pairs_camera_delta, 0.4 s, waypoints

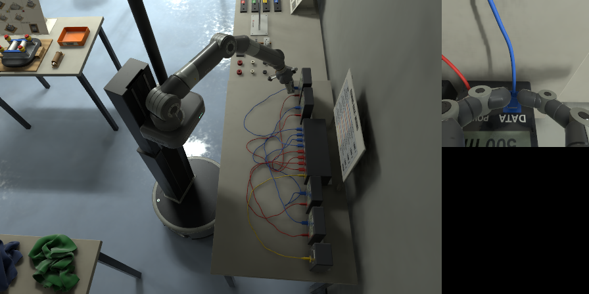R 441 -366 1872, 52 44 73, 8 -88 47, 7, tips 0 -18 159, 30 126 155, 0 12 161, -30 126 156. Base. Camera 1507, -8 -51 -86

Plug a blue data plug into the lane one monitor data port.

position x=+11 y=+0 z=-2 rotation rx=+0.0 ry=+0.1 rz=-0.2 grip=-7 thumb thumb_x=+0 thumb_y=+10 thumb_z=-6 index index_x=+0 index_y=-1 index_z=+0 middle middle_x=+0 middle_y=-14 middle_z=-8 ring ring_x=+0 ring_y=+0 ring_z=+0 | base forward=+0 left=+0 turn_left=+0.0
